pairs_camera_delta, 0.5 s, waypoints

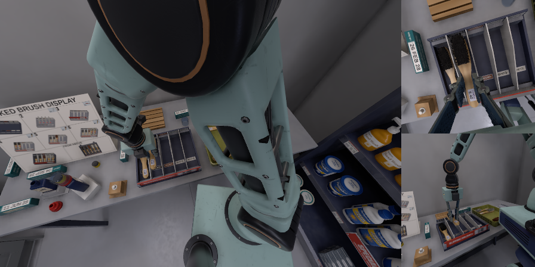R -215 88 627, -4 40 92, 96 -22 14, 21. Base. Camera 695, 0 -53 -85

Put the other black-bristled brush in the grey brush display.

position x=-2 y=+8 z=+11 rotation rx=+0.1 ry=-0.6 rz=-0.3 grip=-7 | base forward=+0 left=+0 turn_left=+0.0
